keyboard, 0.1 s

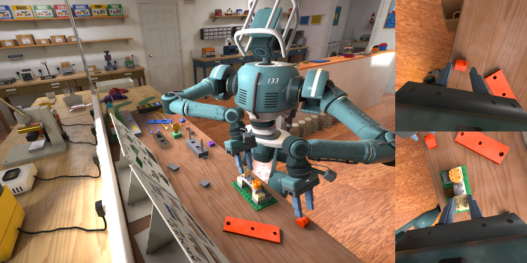R 155 481 623, 17 92 -35, -91 1 -41, 30. L 307 525 460, 17 95 -26, -87 2 -49, 43. Base. Camera 583, -3 45 89, 100 6 0

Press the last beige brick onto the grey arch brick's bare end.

R> f2 x30 L> f3 s1
